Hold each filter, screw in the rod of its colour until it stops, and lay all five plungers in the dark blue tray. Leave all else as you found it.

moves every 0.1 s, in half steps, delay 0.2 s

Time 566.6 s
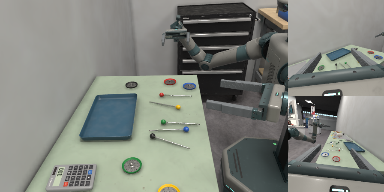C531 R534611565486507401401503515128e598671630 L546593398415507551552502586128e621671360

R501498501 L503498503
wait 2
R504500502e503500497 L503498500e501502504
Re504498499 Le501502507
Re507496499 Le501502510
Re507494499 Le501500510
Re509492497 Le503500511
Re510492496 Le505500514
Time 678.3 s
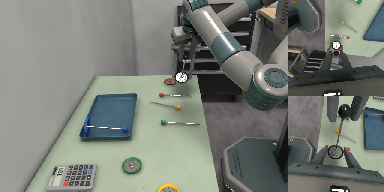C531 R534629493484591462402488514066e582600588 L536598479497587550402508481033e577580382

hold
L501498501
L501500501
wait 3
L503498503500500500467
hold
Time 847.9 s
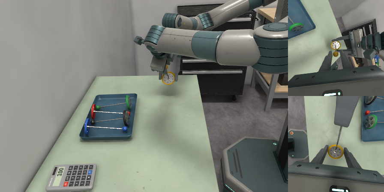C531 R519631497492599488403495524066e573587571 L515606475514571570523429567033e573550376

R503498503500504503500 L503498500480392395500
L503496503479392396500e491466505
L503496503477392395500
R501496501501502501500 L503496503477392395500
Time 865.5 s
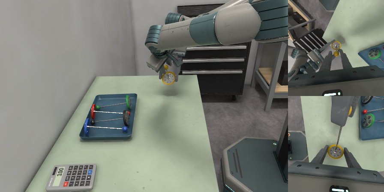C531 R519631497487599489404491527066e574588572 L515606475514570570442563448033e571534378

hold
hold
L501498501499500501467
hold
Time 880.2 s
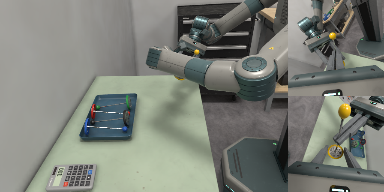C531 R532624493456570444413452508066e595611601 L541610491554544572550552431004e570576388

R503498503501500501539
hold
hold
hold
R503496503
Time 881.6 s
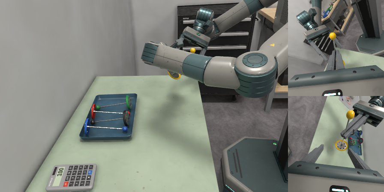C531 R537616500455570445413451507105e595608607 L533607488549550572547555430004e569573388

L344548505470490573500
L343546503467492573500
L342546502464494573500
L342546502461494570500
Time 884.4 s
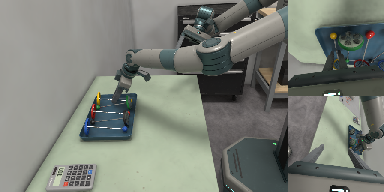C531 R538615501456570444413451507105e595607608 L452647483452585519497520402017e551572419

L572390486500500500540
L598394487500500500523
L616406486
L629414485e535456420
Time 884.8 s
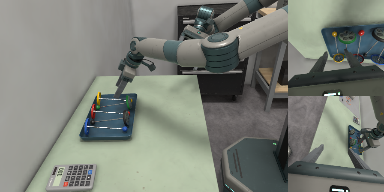C531 R538615501456570444413451507105e595607608 L459633481451585519497520402074e553565409

L632420485
L618430487
L594446491
L560466496
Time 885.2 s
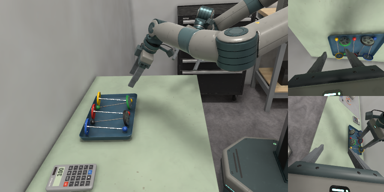C531 R538615501456570444413451507105e595607608 L479617478450585519497520402080e559557395

hold
hold
L504498502
L504498502
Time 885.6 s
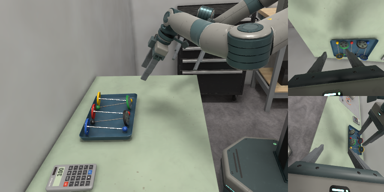C531 R538615501456570444413451507105e595607608 L491610477451585519497520402080e563554389

hold
hold
hold
hold
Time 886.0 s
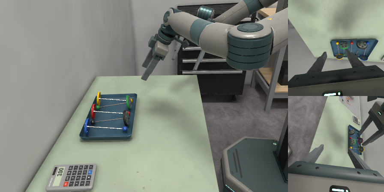C531 R538615501456570445413451507105e595607608 L491611477451585519497520402080e563554389

hold
hold
hold
hold
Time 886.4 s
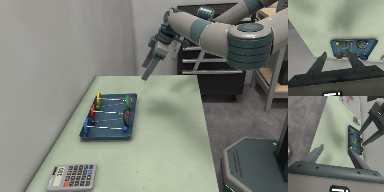C531 R538615501456570445413451507105e595607608 L491611477451585519497520402080e563554389

hold
hold
hold
hold
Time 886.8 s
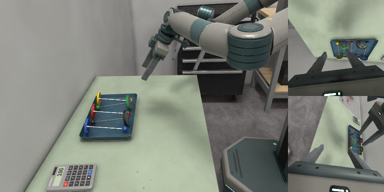C531 R538615501456570445413451507105e595607608 L491611477451585519497520402080e563554389

done
